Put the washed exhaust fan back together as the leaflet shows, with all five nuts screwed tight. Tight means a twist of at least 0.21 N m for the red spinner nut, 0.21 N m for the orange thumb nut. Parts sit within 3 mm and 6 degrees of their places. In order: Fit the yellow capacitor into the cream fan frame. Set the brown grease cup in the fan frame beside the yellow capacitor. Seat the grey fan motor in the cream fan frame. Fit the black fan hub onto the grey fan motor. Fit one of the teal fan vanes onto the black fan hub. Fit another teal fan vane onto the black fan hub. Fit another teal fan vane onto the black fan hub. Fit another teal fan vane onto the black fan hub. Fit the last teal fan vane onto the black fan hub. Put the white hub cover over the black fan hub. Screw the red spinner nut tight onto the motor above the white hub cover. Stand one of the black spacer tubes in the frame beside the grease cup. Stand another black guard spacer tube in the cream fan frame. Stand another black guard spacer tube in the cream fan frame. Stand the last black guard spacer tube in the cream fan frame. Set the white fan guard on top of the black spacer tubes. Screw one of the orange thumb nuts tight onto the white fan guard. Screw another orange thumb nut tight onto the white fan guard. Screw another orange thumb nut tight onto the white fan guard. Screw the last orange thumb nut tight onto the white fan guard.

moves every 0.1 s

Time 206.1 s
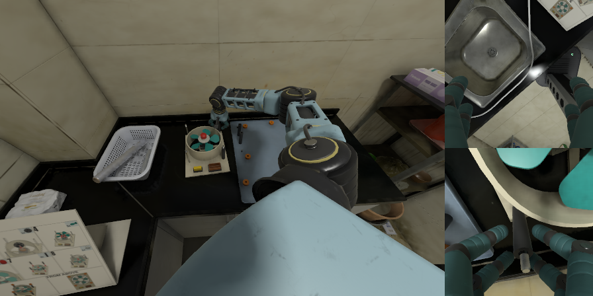C551 R495642405499595530401494516030t518478630i519525631m481517631r481483631e554567343 L401567189500600500566500575112t519566631i519434631m481434631r481566631e430548127 E452551

Ri500499500
R500495499t500501500i500495500
R500487499
R502475499500499500500
R504465500499497500500
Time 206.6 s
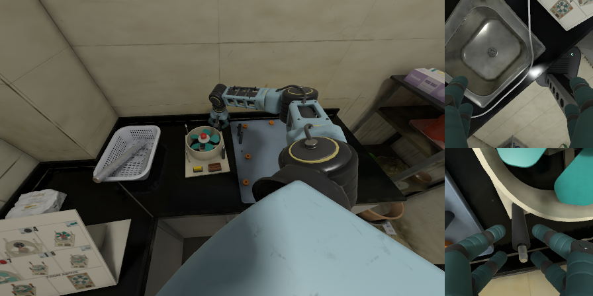C551 R495638405498595530401494515029t518477631i519523631m481522631r481477631e555566343 L401567189500600500566500575112t519566631i519434631m481434631r481566631e430548127 E452551

R513462499497490499500
R527465499494478498500
R541474499492467497500
R550486498490458495500 L501499499
R551498498491458494500
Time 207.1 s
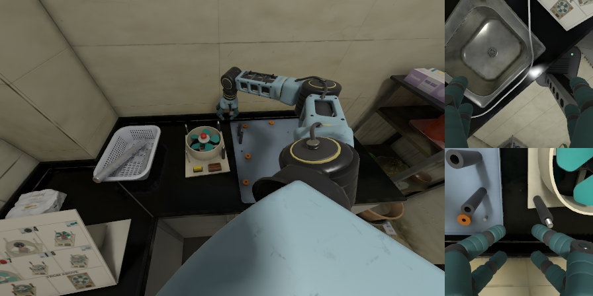C551 R507625405493598521402497481029t518477631i519522631m481523631r481477631e565559340 L401567189500600500566500575112t519566631i519434631m481434631r481566631e430548128 E452551

R544509499492462494500
R532516499494473495500
R517519499497485497500
R507516499
hold
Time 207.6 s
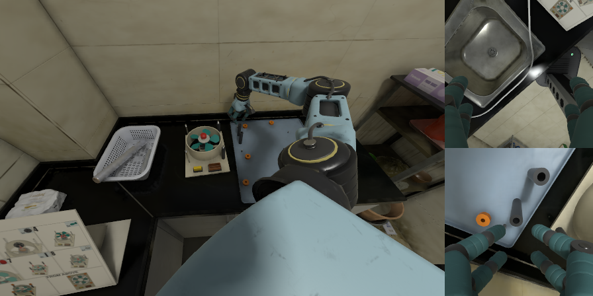C551 R520631404493599510416500446029t518477631i519522631m481523631r481477631e568559339 L401567189500600500566500575112t519566631i519434631m481434631r481566631e430548128 E452551

hold
R501500499500500500500
R501499499
hold
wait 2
R502504499
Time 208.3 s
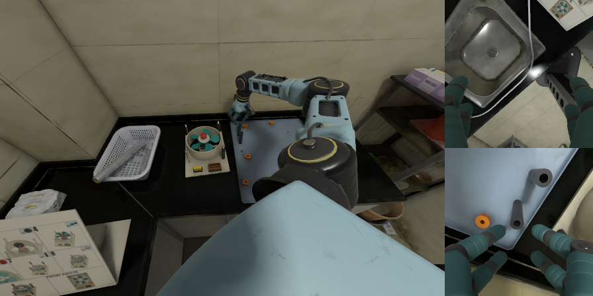C551 R520632405493599510416500446029t518477631i519522631m481523631r481477631e568559339 L401567189500600500566500575112t519566631i519434631m481434631r481566631e430548128 E452551

R503509499
R503515499
R502517499
R501518499
R500518499e494503503
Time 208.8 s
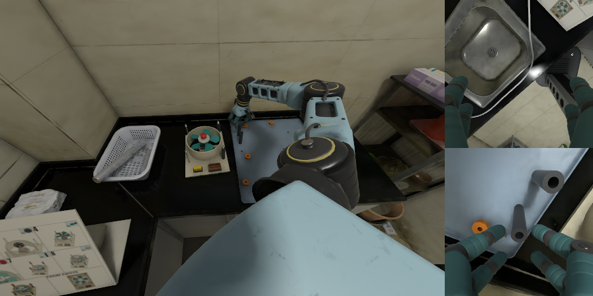C551 R521639405493599510416500446029t518477631i519522631m481523631r481477631e567561339 L401567189500600500566500575112t519566631i519434631m481434631r481566631e430548128 E452551

R500515499
R500510499
R501505499
hold
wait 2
Rt500505500i500495500m500494500r500506500
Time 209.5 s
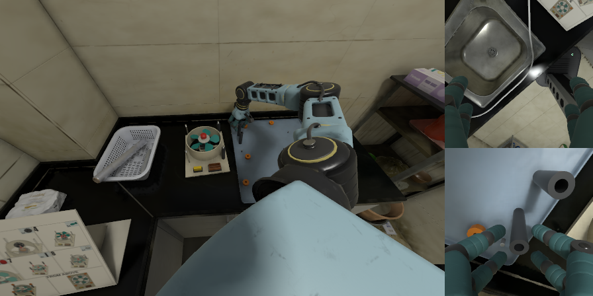C551 R521643405493599510416500446029t518477631i519522631m481523631r481477631e565562340 L401567189500600500566500575112t519566631i519434631m481434631r481566631e430548128 E452551

hold
Rt500505500m500494500r500506500
Rt500505500i500495500m500494500r500506500
Rt500505500m500494500r500506500
Rt500505500i500496500m500494500r500506500
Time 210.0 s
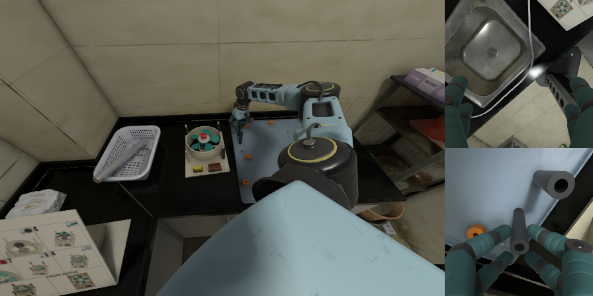C551 R521643405493599510416500446015t518485631i519516631m481514631r481486631e565562340 L401567189500600500566500575112t519566631i519434631m481434631r481566631e430548128 E452551

Rt500499500i500501500m500494500r500506500
Rt500499500m500494500r500506500
Rm500494500r500506500
Rt500505498i500492498m500494497r500507497
Rt500515494i500478491m500481489r500519489
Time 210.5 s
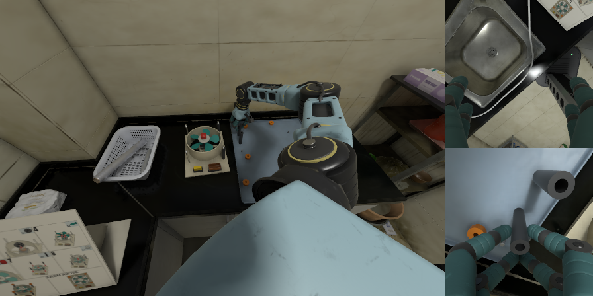C551 R521643405493599510416500446015t518485631i519516631m481507631r481493631e565562340 L401567189500600500566500575112t519566631i519434631m481434631r481566631e430548128 E452551

Rt500523488i500466481m500470478r500530478
R500494499t500524487i500465478m500468476r500532476
R500485499
R499474498500499500500
R498466496500498500500
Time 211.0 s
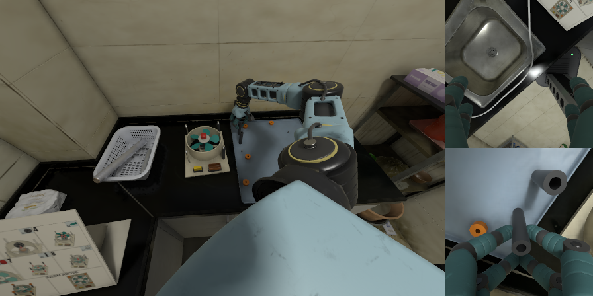C551 R520639404493599510416500446010t518488630i519514631m481505630r481495630e566560339 L401567189500600500566500575112t519566631i519434631m481434631r481566631e430548127 E452551

R489462490500492500500
R476460480500484500500
R462461469500475500500
R452463461500469500500
R445466456499465500500
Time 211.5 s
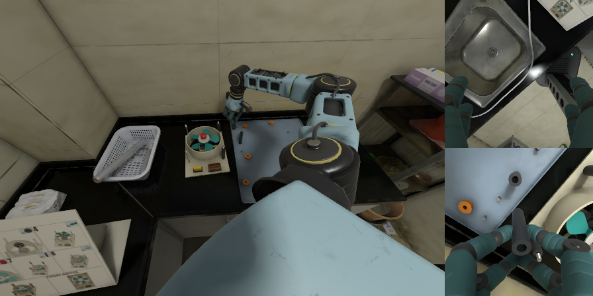C551 R509622395491599509433500426010t518488630i519514631m481505630r481495630e569556338 L401567189500600500566500575112t519566631i519434631m481434631r481566631e430548128 E452551

R442469453499463500500i500464477
R441473452499462500500
R440476451500461500500
R439479450499460500500e467503513
R439482450499460500500e461504513
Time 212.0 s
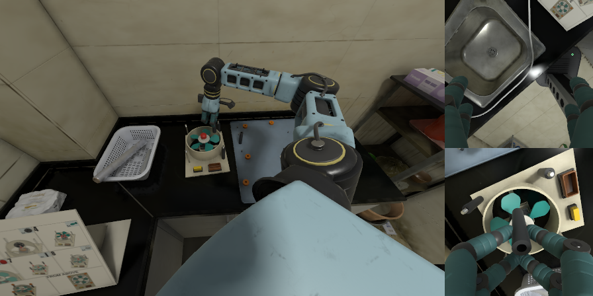C551 R483611375488599502483501401010t518488630i519514631m481505630r481495630e560558343 L401567189500600500566500575112t519566631i519434631m481434631r481566631e430548128 E452551

R439486451499461500500
R441491451500462500500
R447499456500466501500
R457508464500472501500
R471516476499481501500
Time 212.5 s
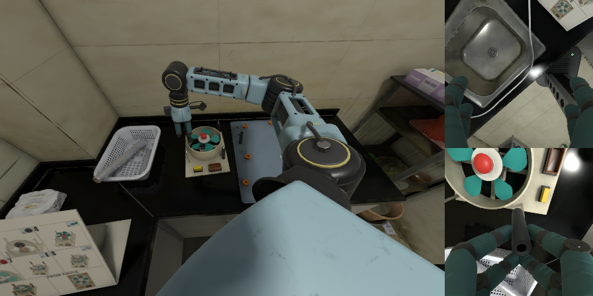C551 R459608355490599496537500407010t518488630i519514631m481505630r481495630e540562347 L401567189500600500566500575112t519566631i519434631m481434631r481566631e431548128 E452551

R485520487499490501500
R496518495500496501500
R501511499
R502504500
Rt500522489
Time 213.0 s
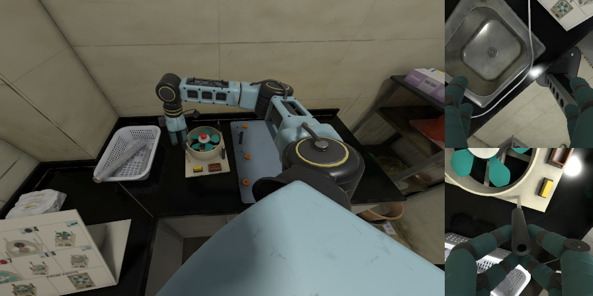C551 R455615352489599495546500411010t518488630i519514631m481505630r481495630e537564346 L401567189500600500566500575112t519566631i519434631m481434631r481566631e431548127 E452551

hold
hold
R501500500497500499500
R501500501495500497500
R500503500
R500506500
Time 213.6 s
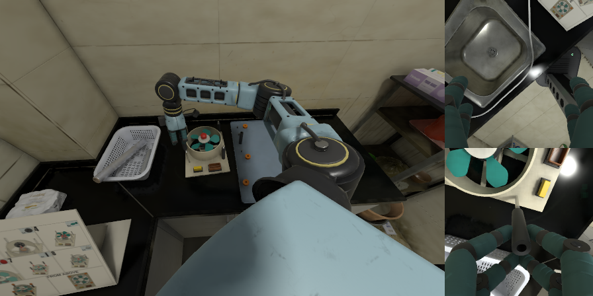C551 R455615352492599491545495411010t518488630i519514631m481505630r481495630e535565346 L401567189500600500566500575112t519566631i519434631m481434631r481566631e430548128 E452551

R501506499
hold
hold
hold
hold
R501501500
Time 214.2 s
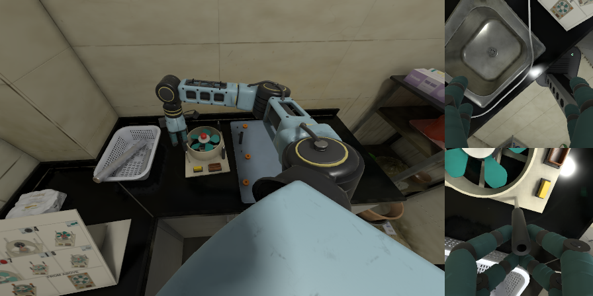C551 R455617352492599490545495411010t518488630i519514631m481505630r481495630e535565346 L401567189500600500566500575112t519566631i519434631m481434631r481566631e431548128 E452551

R501502500
R501502500
R501502500
R501504500
R501506499i500464476
